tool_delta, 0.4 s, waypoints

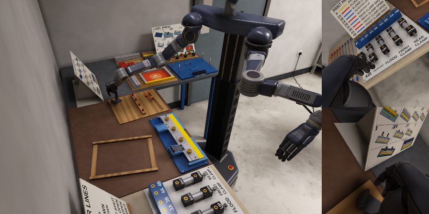R -349 937 1378, 1 100 -1, -77 1 64, 37, tips 15 11 124, 15 82 125, 6 44 74, -10 40 66, -21 39 60. L 529 740 677, 0 100 0, 91 0 42, 96, tips 15 12 123, 21 -106 124, 4 -106 125, -13 -107 122, -28 -104 102. Base. Camera 1014, -1 60 80, 100 1 0

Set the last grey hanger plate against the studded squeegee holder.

R499511516499500505501t500500500i500499500m500500499r500500499l500501499 L500500500
